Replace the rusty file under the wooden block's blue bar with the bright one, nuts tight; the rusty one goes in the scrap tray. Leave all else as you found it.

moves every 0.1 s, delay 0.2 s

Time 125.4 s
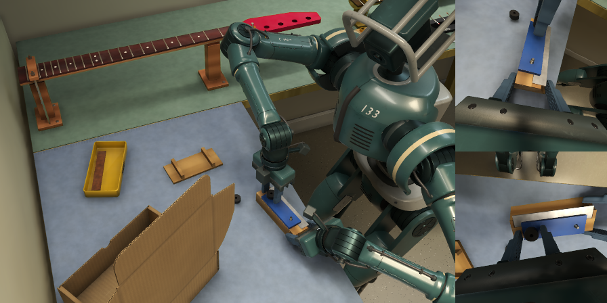C546 R534767466500600500569500428036e513695537 L549777444463567565584494554057e638749380

R500500500500445500500
R500500500500444500500
R500501500500444500500
R500500499500444500500
R500500500500444500500
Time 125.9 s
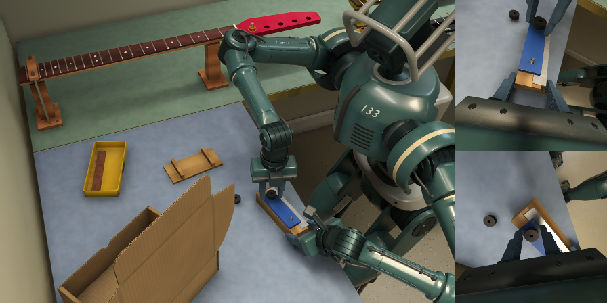C546 R534768466500600500598500520036e511700537 L549777444463567565584494554057e639748380

R500500500500445500500
R500501500500445500500e499505500
R500500500500445500500
R500500499500444500500
R500500499500444500500
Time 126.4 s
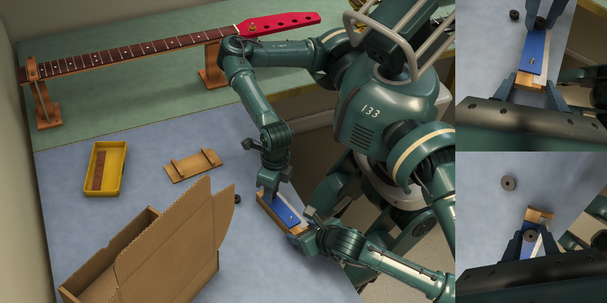C546 R534768466500600500536500593036e510705537 L549777444463567565584494554057e639748380

R500501500500444500500
R500500500500444500500
R500500500501444500500
R500500500501444500500
R500500499500446500500
